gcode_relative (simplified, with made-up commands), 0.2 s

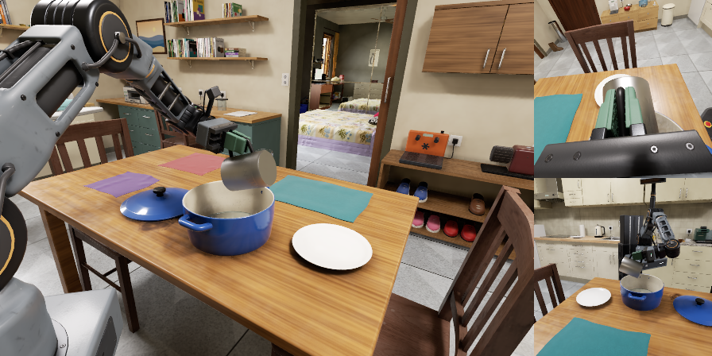R 456 -340 1021, -63 -74 -25, -76 64 1, 10. Camera -204 -248 1191, 91 -21 -36, -22 -98 2

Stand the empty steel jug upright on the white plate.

G91 G1 X-9.3 Y-11.6 Z-1.5 A4.6 B-3.6 C-0.6 S0.0
